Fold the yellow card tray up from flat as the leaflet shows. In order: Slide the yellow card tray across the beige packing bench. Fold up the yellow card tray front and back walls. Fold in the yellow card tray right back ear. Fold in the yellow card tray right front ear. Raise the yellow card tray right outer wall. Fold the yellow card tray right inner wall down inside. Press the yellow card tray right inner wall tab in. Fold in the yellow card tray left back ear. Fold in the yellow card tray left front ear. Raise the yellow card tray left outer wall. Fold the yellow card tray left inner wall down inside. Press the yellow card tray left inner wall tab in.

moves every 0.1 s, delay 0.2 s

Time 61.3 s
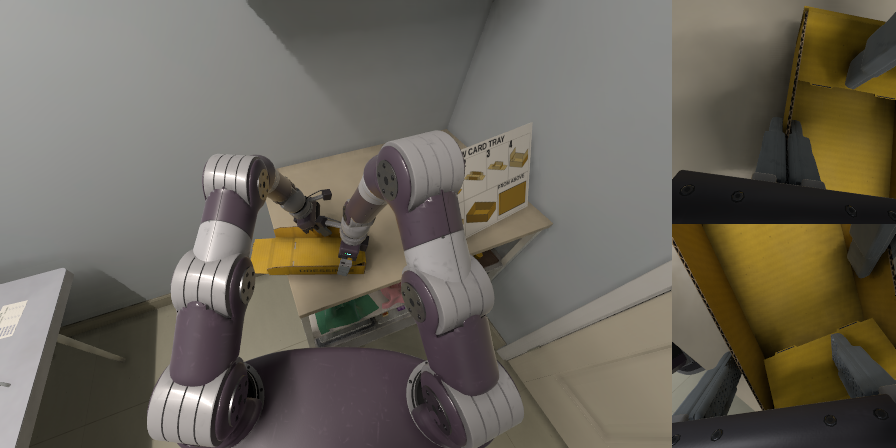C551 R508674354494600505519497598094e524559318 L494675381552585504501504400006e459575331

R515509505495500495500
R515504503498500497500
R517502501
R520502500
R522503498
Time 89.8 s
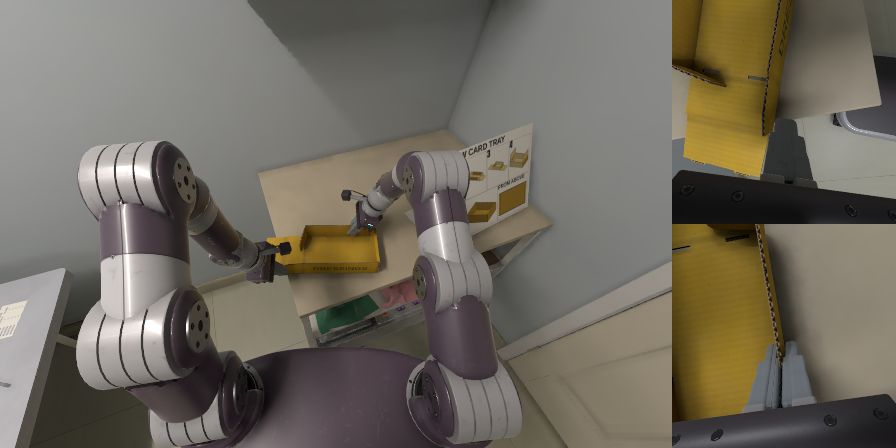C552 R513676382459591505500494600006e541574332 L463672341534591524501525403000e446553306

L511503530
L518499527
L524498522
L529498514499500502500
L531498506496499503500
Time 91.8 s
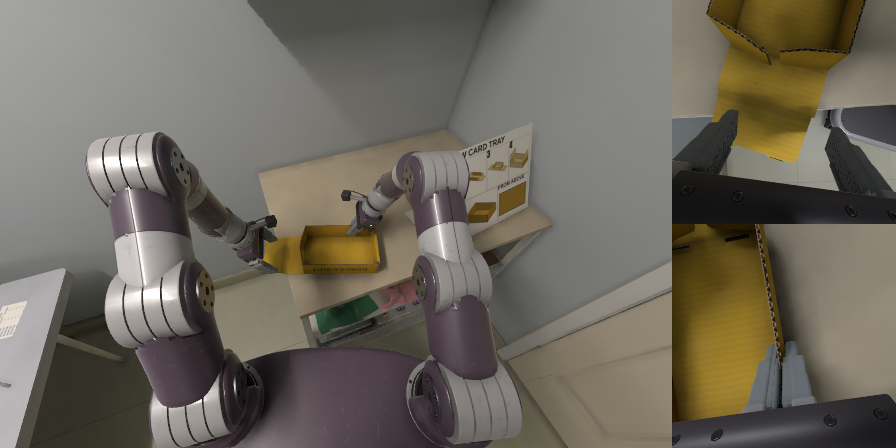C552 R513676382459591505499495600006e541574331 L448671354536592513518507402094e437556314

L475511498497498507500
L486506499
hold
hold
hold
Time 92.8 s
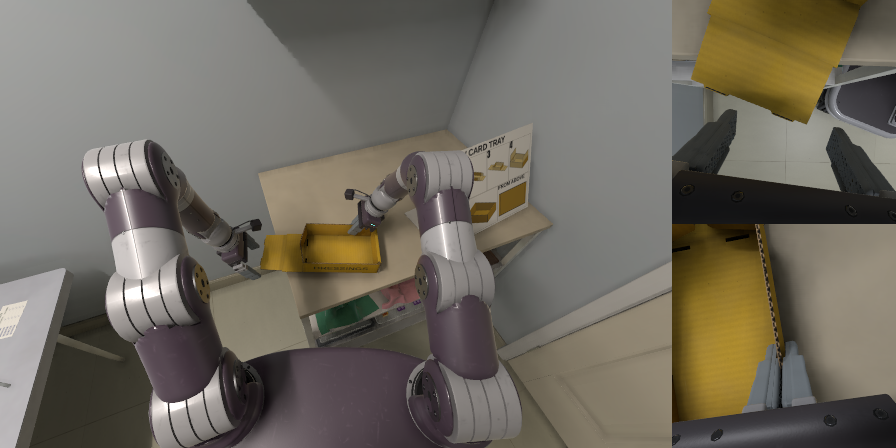C552 R514674382451587505500495600006e544574331 L440679353530595510521504402094e433561318

R500499499501500502500 L524498499503500493500
R499502499501500497500 L527492499506501492500
R497503499501500494500 L526488499507501493500
R495504499501500493500 L522484498508501496500
R495504499501500494500 L518479498509502499500
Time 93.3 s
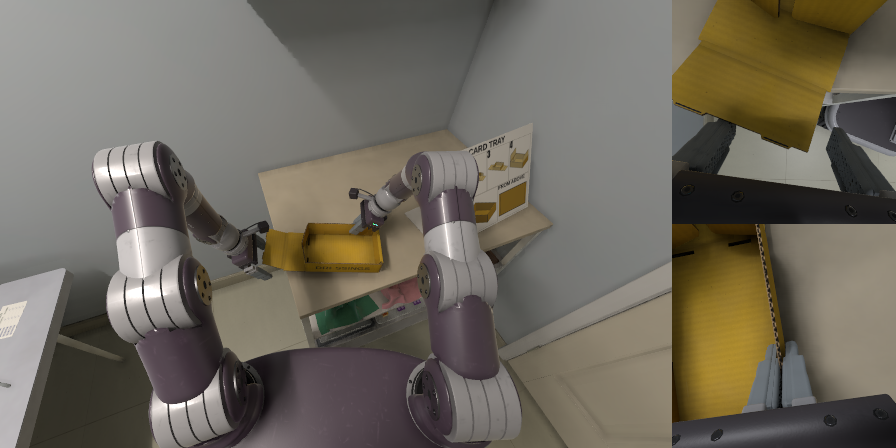C552 R514675382455589505500494600006e544573331 L452676353539590518522510403094e436560317

R498504500 L520480498510501502500
L524482497510500504500
R501504500 L526484497507500505500
R500506500 L526485498504500505500
L526487499501499504500
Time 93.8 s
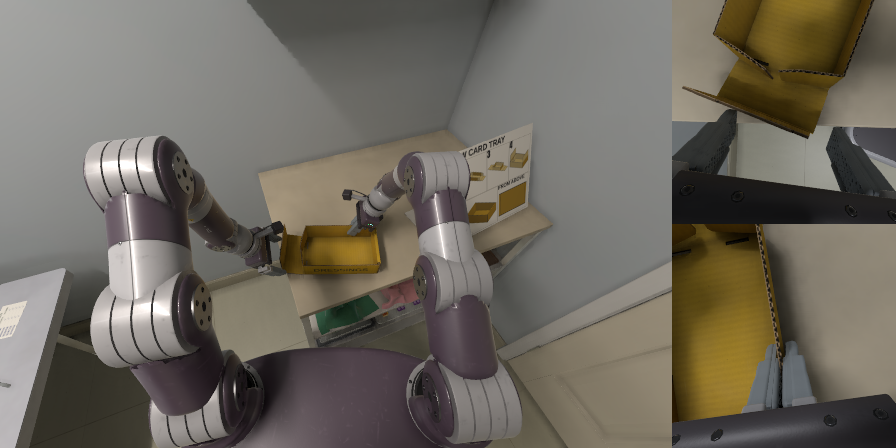C552 R513676382458590504499495600007e542574332 L462667353534588532521526406094e446551308

R500505500501501498500 L526490500499499503500
L521493501499500502500
L515495500500500502500
L508497500
hold
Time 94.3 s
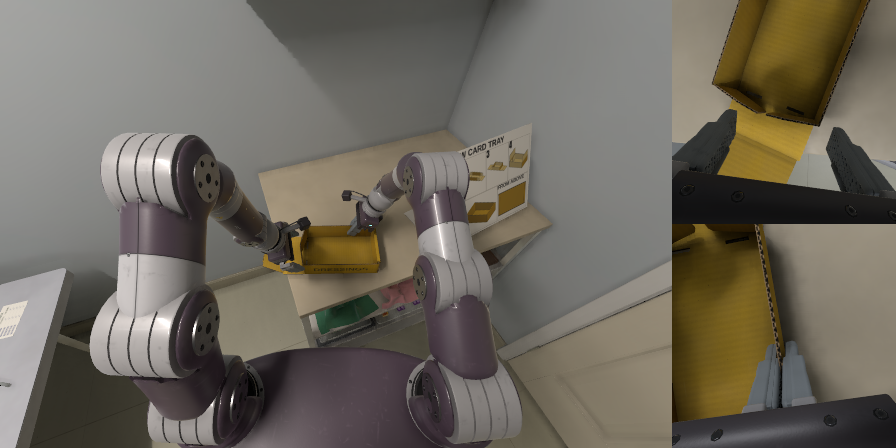C551 R513676383458591505499494600006e541574332 L475662353528590533520528406094e456547304

hold
hold
hold
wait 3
L491501500498500499500
L480503500497500498500
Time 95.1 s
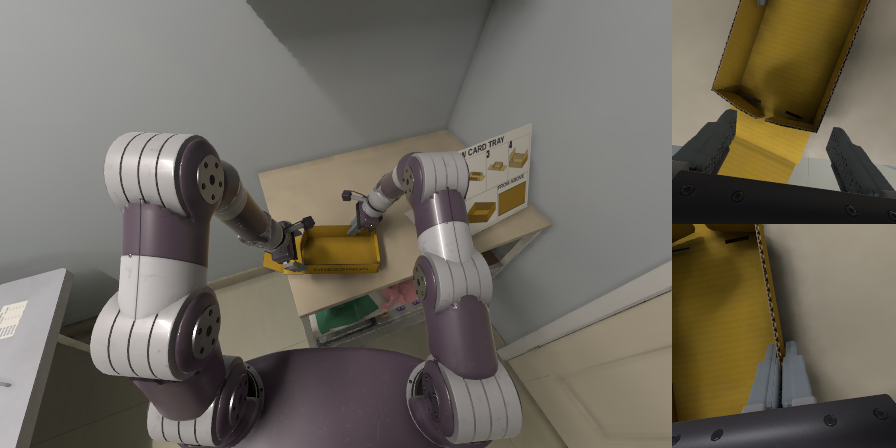C551 R513676383458591505499494600006e541574332 L475662353528590533520528406094e456547304

L468507500495500497500
L461510500494500497500
L458513499493500498500
L458515499493499498500
L459518500494499499500
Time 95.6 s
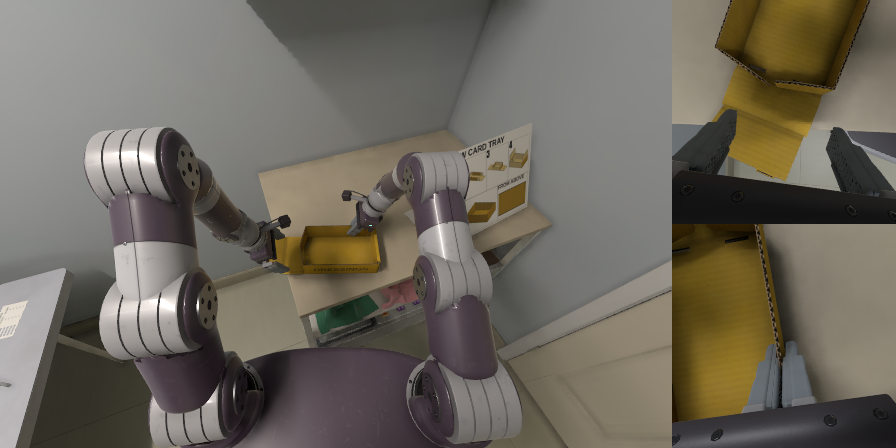C551 R513676382458591505499494600006e541574332 L455667353533592522521516404094e444550310

L461522500494500500500
L470529500494500500500
L482536500495500500500
L498537500497500500500
L509534499498500499500
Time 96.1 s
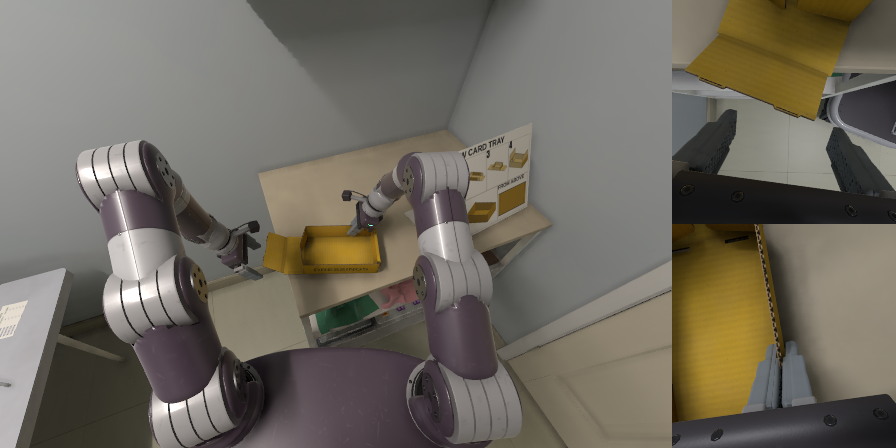C552 R513676382458591505499494600006e542574332 L440683353535593512521505402094e430564319

L514520500500499499500
L514503500501499499500
L510488500501500498500
L507480500
L507478500501500498500
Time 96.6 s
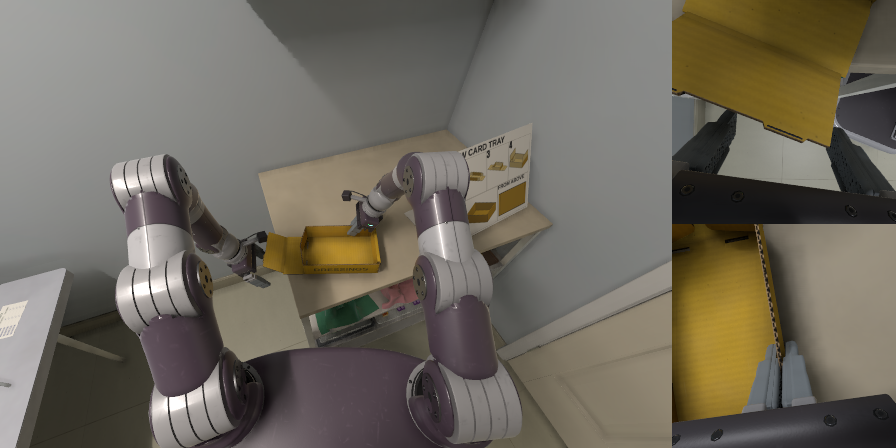C552 R513676382459591505499494600006e541574332 L445687353538592512522503403094e431569324

L509479500502500498500
L508484500
L507489500501501499500
L505494500
hold
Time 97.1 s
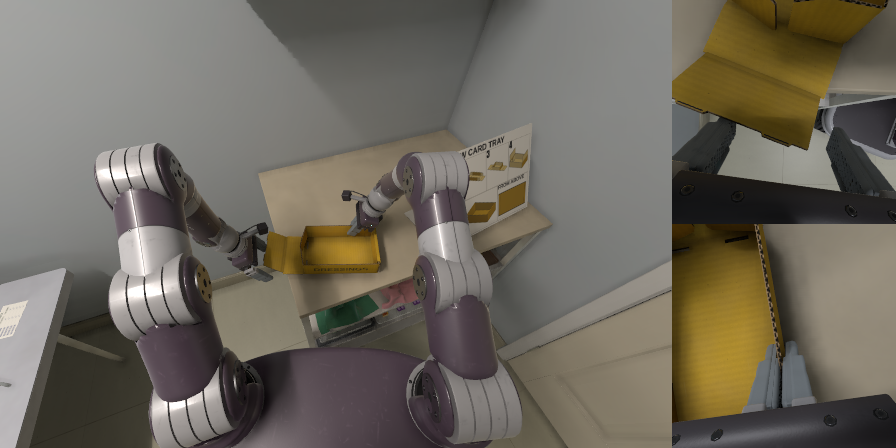C551 R513676382459591505499494600006e541574332 L449678353540591514522505403094e434562319

hold
hold
R499505501498500499500
R499505501494500499500 L501499500
R499505502493501499500 L505497500501500500500
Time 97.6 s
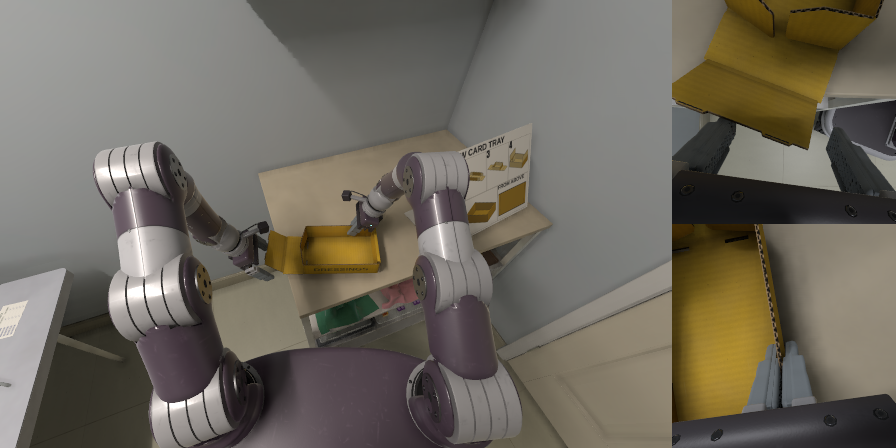C551 R513676383459591503499496600006e541575333 L449678353540590514522505402094e434562319

R500505502494501499500 L509495499502500500500
R500505501496501499500 L511494498502500499500
L511494499502500499500
hold
L502499500
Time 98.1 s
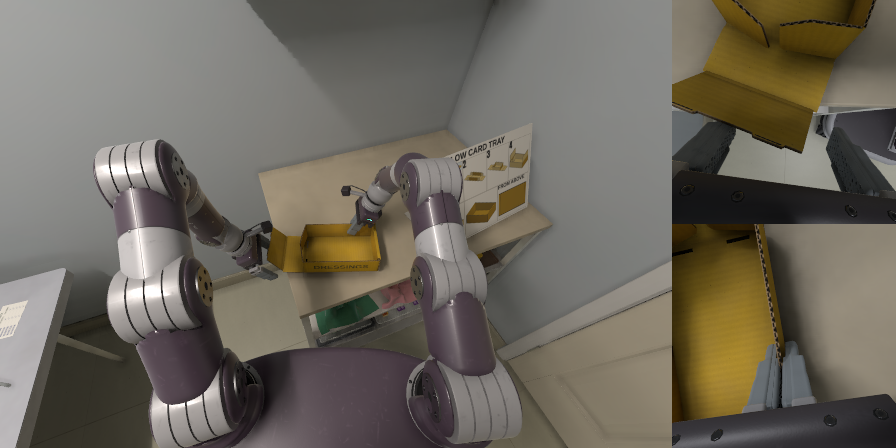C551 R513677383459591494499506600006e541579335 L454675353541590517522508403094e437559318

hold
hold
L503505501497500499500
L505510502494500497500
R500505499 L508511502495500497500
L512510500497500499500
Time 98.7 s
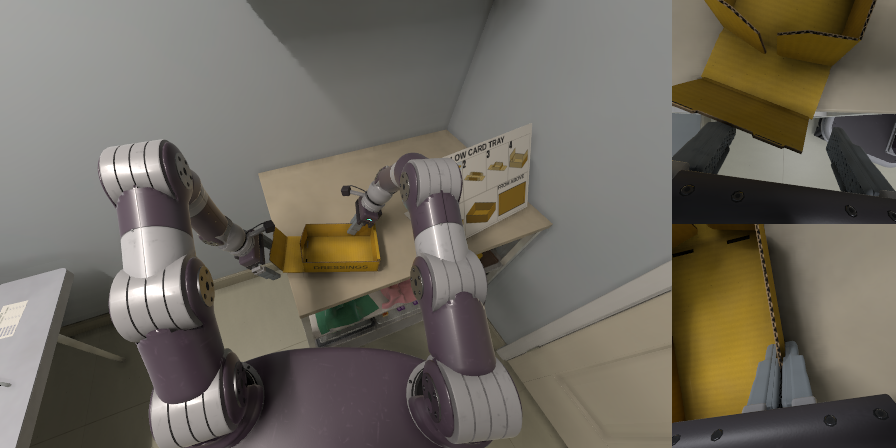C551 R513677384459591495500505600006e541579335 L455677354543589513522504403094e437562320

L514500499500500501500
L513491500503500503500
L512489499505501503500
L510492499505502503500
L506496499
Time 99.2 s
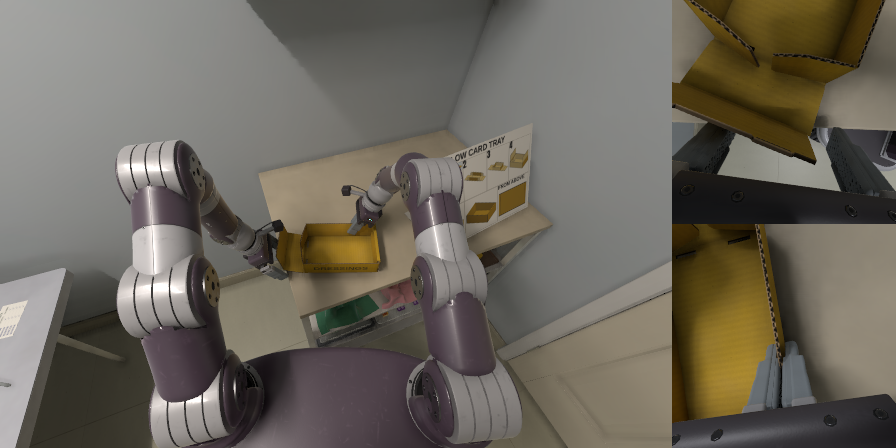C552 R513677383459591495500506600006e541579334 L461677354541590515523506403094e442560319

hold
hold
R499505497503500500500 L513495501505502503500e511495497
R499505497505500500500 L523490502510502506500e523488491
R499505497506500500500 L528492501509502506500e526491492
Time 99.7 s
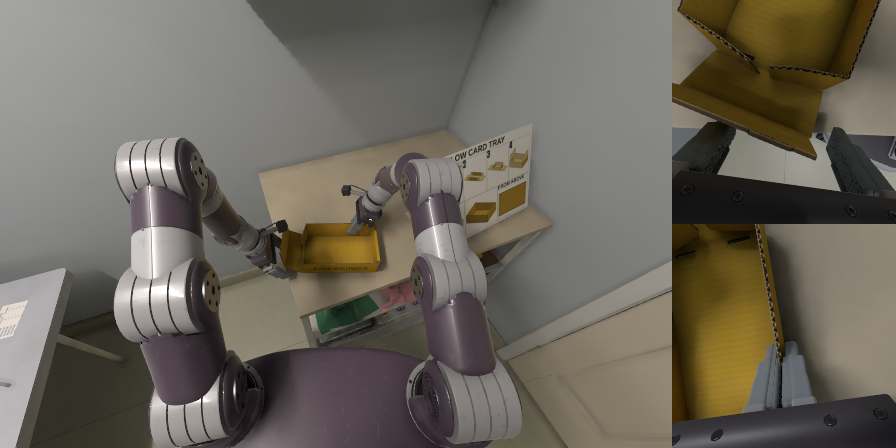C551 R514677383459591497500503600006e542578334 L464674355536590523523515404094e445558317

R499505497505500500500 L528498499505502505500
L523500497501502504500
L516501496
L508502496498501501500
L503502496
